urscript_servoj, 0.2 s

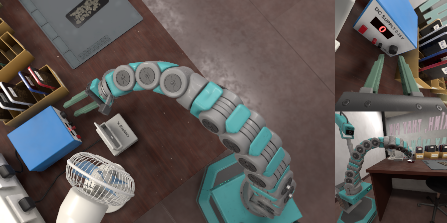R joints -29 10 5 16 50 20 53, 600 487 796, 12 86 -50, 69 29 66, 32. Torso joints 199. Camera 295 320 1694, 18 -10 -98, -44 -90 1
servoj([-0.5122, 0.1816, 0.0828, 0.2776, 0.8737, 0.3439, 0.9184])
rq_move(153)
set_torso([0.199])

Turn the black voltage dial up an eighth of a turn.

servoj([-0.5157, 0.1830, 0.0804, 0.2763, 0.8759, 0.3430, 0.9227])
